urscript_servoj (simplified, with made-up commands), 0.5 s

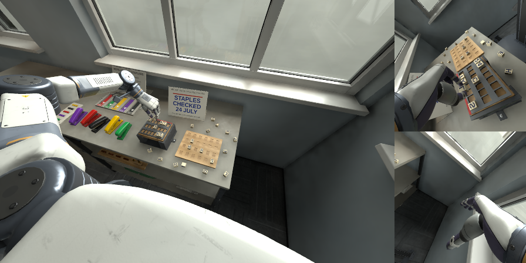R joints 16 141 -51 130 -37 8 156, 347 -471 304, 0 0 -100, 100 0 0, 96, tips 15 -12 123, 21 106 124, 4 106 125, -13 107 122, -28 104 102. L joints 85 68 -110 70 137 -69 -101, 500 444 134, 0 -1 -100, -7 100 -1, 4, tips 15 -33 124, 16 -60 126, 7 -44 67, -10 -41 59, -22 -41 54. Torso joints 753. Base. Head 22 53. Camera 119 28 676, 56 23 -80, 38 -93 0
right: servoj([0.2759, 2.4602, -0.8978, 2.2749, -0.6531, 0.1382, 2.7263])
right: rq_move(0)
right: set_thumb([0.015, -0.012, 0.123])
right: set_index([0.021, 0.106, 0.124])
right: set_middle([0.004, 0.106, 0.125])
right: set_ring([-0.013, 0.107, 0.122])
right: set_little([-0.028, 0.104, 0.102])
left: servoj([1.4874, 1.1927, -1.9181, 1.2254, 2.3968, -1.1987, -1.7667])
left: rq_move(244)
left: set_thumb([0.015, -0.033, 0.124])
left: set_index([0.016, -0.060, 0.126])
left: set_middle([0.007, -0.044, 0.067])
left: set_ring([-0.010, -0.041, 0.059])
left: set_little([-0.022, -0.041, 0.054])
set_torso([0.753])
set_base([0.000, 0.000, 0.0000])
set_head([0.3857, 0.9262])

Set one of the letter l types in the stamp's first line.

left: servoj([1.4701, 1.1828, -1.9164, 1.2091, 2.3981, -1.1903, -1.7789])
left: rq_move(255)
left: set_thumb([0.015, -0.038, 0.122])
left: set_index([0.017, -0.055, 0.124])
left: set_ring([-0.010, -0.041, 0.060])
left: set_little([-0.021, -0.040, 0.054])
